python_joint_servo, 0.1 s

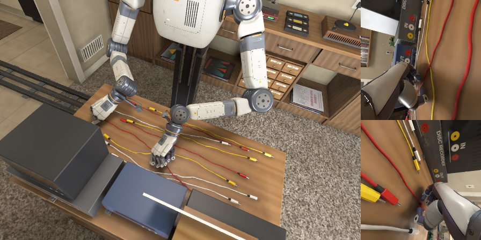R joints 9 20 -38 106 -27 -94 32, 471 -235 800, -8 -55 -83, 99 -14 0, 9, tips 17 29 106, 18 64 108, 6 43 74, -10 40 66, -22 39 60. L joints 33 32 -65 99 0 -64 22, 561 137 800, 31 43 -85, -81 59 0, 9, tips 18 -30 106, 18 -64 107, 6 -43 74, -10 -40 66, -21 -39 60. Torso joints 750. Camera 900 251 1572, -60 -15 -79, -36 93 10
right.servo_j([0.165, 0.351, -0.671, 1.844, -0.468, -1.638, 0.561])
right.gripper.move(0.009)
right.move_thumb(0.017, 0.029, 0.106)
right.move_index(0.018, 0.064, 0.108)
right.move_middle(0.006, 0.043, 0.074)
right.move_ring(-0.010, 0.040, 0.066)
right.move_little(-0.022, 0.039, 0.060)
left.servo_j([0.584, 0.553, -1.138, 1.727, 0.001, -1.118, 0.392])
left.gripper.move(0.009)
left.move_thumb(0.018, -0.030, 0.106)
left.move_index(0.018, -0.064, 0.107)
left.move_middle(0.006, -0.043, 0.074)
left.move_ring(-0.010, -0.040, 0.066)
left.move_little(-0.021, -0.039, 0.060)
torso.move(0.750)

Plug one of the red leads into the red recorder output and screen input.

right.servo_j([0.164, 0.350, -0.671, 1.837, -0.466, -1.631, 0.564])
right.gripper.move(0.010)
right.move_index(0.018, 0.065, 0.108)
right.move_ring(-0.010, 0.040, 0.065)
right.move_little(-0.021, 0.039, 0.060)
left.servo_j([0.583, 0.553, -1.138, 1.724, 0.000, -1.114, 0.393])
left.gripper.move(0.010)
left.move_thumb(0.018, -0.029, 0.106)
